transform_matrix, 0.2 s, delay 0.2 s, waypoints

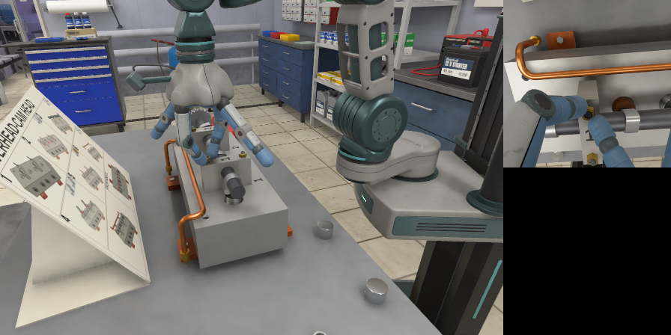R 512 239 177, 0 1 -100, -46 -89 0, 9, tips 0 -13 158, 124 0 138, 0 15 158, -124 0 138. Base. Camera 386 738 413, 8 -88 -47, -100 -8 -3
matrix: 0.889 -0.459 0.000 0.512 -0.459 -0.889 0.006 0.239 -0.003 -0.005 -1.000 0.177; gripper: 0.009; thumb: 0.000 -0.013 0.158; index: 0.124 0.000 0.138; middle: 0.000 0.015 0.158; ring: -0.124 0.000 0.138
base: 0.000 0.000 0.000

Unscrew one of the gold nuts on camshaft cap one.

matrix: 0.905 -0.425 0.002 0.512 -0.425 -0.905 0.006 0.239 -0.001 -0.006 -1.000 0.177; gripper: 0.000; thumb: 0.000 0.015 0.136; index: 0.114 0.000 0.146; middle: 0.000 -0.028 0.122; ring: -0.114 0.000 0.146
base: 0.001 0.000 0.000
